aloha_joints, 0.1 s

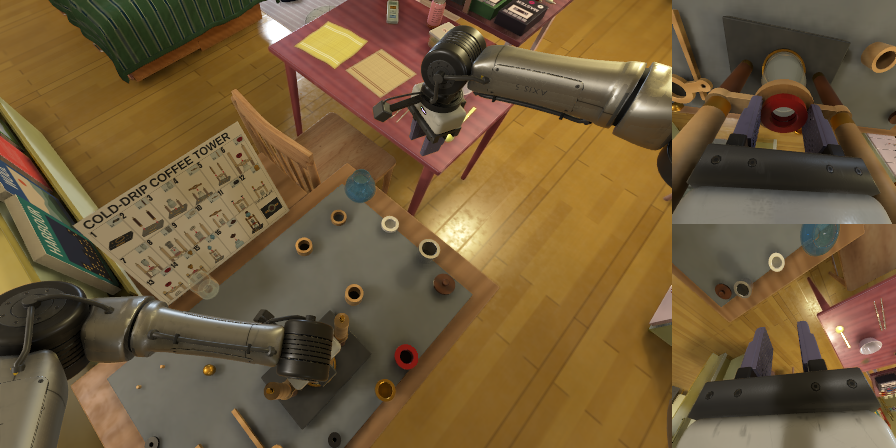R joints 93 43 -105 83 -86 77 121, 600 -295 334, 0 0 -100, 99 14 0, 33. L joints 67 17 -110 122 56 -81 140, 280 13 172, 0 0 -100, 48 -88 0, 51. Torso joints 749. Base. Head -15 63. Camera 221 -16 838, 43 -11 -89, -25 -97 0
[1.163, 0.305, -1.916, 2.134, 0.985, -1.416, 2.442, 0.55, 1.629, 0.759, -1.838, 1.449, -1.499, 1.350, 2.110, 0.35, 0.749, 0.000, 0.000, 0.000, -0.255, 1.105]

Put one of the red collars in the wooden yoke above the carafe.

[1.161, 0.305, -1.917, 2.132, 0.982, -1.414, 2.442, 0.66, 1.630, 0.759, -1.838, 1.449, -1.499, 1.350, 2.109, 0.35, 0.749, 0.000, 0.000, 0.000, -0.252, 1.105]
